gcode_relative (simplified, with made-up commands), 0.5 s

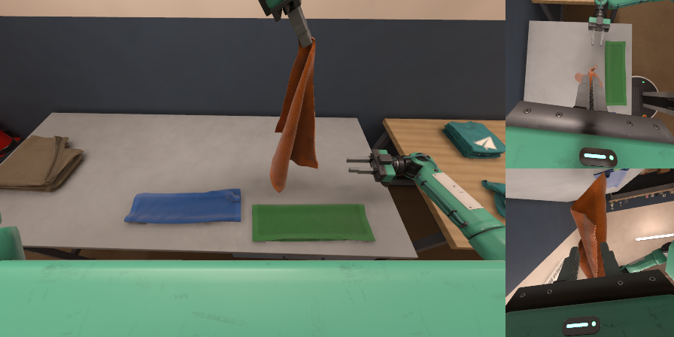R 536 -358 989, 11 99 -12, -99 11 0, 34. L 575 -111 1376, 0 -57 -82, -98 14 -10, 3. Base. Head 0 54. Camera 129 -3 1538, 58 0 -81, 0 -100 0

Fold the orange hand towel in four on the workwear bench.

T1 G91 G1 X-12.6 Y75.2 Z-2.3 A2.7 B0.1 C-11.9 S33.8
T2 G91 G1 X0.1 Y0.0 Z-0.1 A0.0 B0.0 C0.0 S0.0
